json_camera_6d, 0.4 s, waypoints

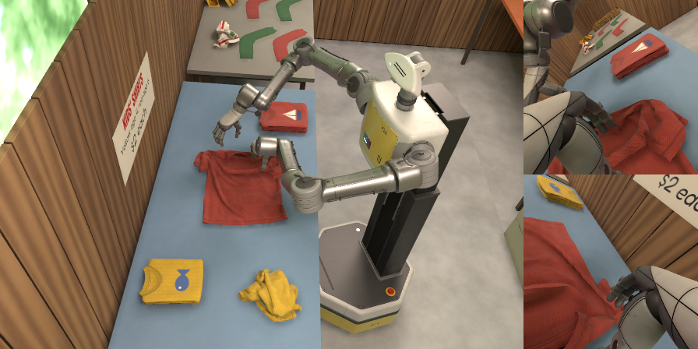R -146 -158 2128, -5 67 74, -83 38 -40, 68, tips 12 9 134, 25 93 135, 6 93 135, -12 94 131. L 0 -57 2043, -4 66 75, 22 74 -64, 65, tips 12 -11 134, 25 -91 135, 7 -91 135, -11 -92 131. Base. Camera 1590, 4 -67 -74
{"right": {"position": [-0.146, -0.158, 2.128], "rotation": [0.550, 0.635, -0.542, -0.834, 0.382, -0.399], "gripper": 0.068, "thumb": [0.012, 0.009, 0.134], "index": [0.025, 0.093, 0.135], "middle": [0.006, 0.093, 0.135], "ring": [-0.012, 0.094, 0.131]}, "left": {"position": [0.000, -0.057, 2.043], "rotation": [0.974, -0.137, 0.179, 0.221, 0.736, -0.640], "gripper": 0.065, "thumb": [0.012, -0.011, 0.134], "index": [0.025, -0.091, 0.135], "middle": [0.007, -0.091, 0.135], "ring": [-0.011, -0.092, 0.131]}, "base": [0.000, 0.000, 0.000]}

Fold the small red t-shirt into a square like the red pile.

{"right": {"position": [-0.127, -0.144, 2.128], "rotation": [0.324, 0.709, -0.626, -0.945, 0.214, -0.247], "gripper": 0.084, "thumb": [0.010, -0.001, 0.134], "index": [0.025, 0.103, 0.135], "middle": [0.006, 0.103, 0.135], "ring": [-0.012, 0.103, 0.131]}, "left": {"position": [-0.025, -0.024, 2.024], "rotation": [0.974, -0.139, 0.180, 0.224, 0.735, -0.640], "gripper": 0.068, "thumb": [0.011, -0.009, 0.134], "index": [0.025, -0.094, 0.135], "middle": [0.007, -0.093, 0.135], "ring": [-0.011, -0.094, 0.131]}, "base": [0.000, 0.000, 0.000]}
